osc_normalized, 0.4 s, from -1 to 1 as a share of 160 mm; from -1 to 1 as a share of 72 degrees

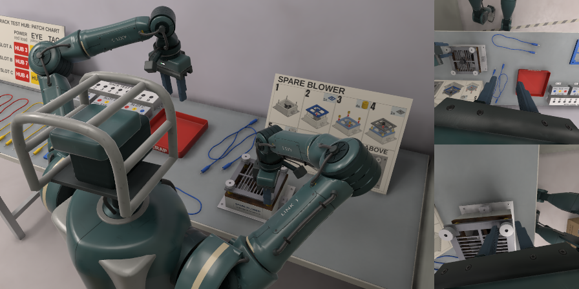R 416 -89 107, 0 1 -100, -94 -34 0, 36. L 397 209 354, 1 -1 -100, 0 100 -1, 42. Base. Camera -224 -486 968, 56 50 -66, 62 -78 -7

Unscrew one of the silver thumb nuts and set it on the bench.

[0.003, 0.001, -0.001, 0.000, -0.002, -0.409, 0.62, 0.000, 0.000, 0.000, 0.000, 0.000, 0.000, 0.23, 0.000, 0.000, 0.000]
